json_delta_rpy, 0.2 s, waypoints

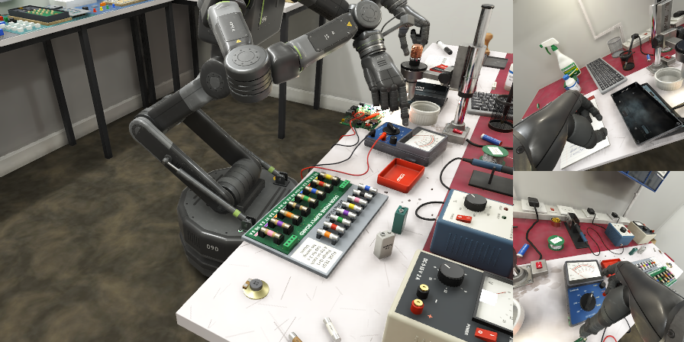R 546 -291 82, 20 14 -97, 56 -83 0, 72, tips 15 -12 123, 16 105 124, 6 44 74, -10 41 66, -21 40 59. L 531 110 109, 10 -22 -97, -99 2 -11, 6, tips 15 -31 124, 15 -62 126, 6 -44 74, -10 -40 66, -21 -39 60. Base. Camera 647 -1301 516, -35 77 -53, 91 41 -1

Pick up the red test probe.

{"right": {"position": {"x": -6.7, "y": 9.5, "z": -2.3}, "rotation": {"roll": 0.2, "pitch": -0.4, "yaw": 2.0}, "grip": 0.56, "thumb": {"thumb_x": 0.0, "thumb_y": 14.0, "thumb_z": 2.0}, "index": {"index_x": -1.0, "index_y": -14.0, "index_z": 2.0}, "middle": {"middle_x": 0.0, "middle_y": -0.2, "middle_z": 0.0}, "ring": {"ring_x": 0.0, "ring_y": 0.0, "ring_z": -0.5}, "little": {"little_x": 0.2, "little_y": 0.0, "little_z": 0.0}}, "left": {"position": {"x": 0.2, "y": 0.0, "z": 0.0}, "thumb": {"thumb_x": 0.0, "thumb_y": -0.1, "thumb_z": 0.0}, "index": {"index_x": -0.4, "index_y": -0.6, "index_z": 0.2}, "middle": {"middle_x": -0.2, "middle_y": 0.3, "middle_z": -0.4}, "ring": {"ring_x": 0.0, "ring_y": 0.0, "ring_z": 0.1}, "little": {"little_x": 0.3, "little_y": 0.0, "little_z": 0.1}}, "base": {"forward": -0.1, "left": 0.0, "turn_left": 0.0}}
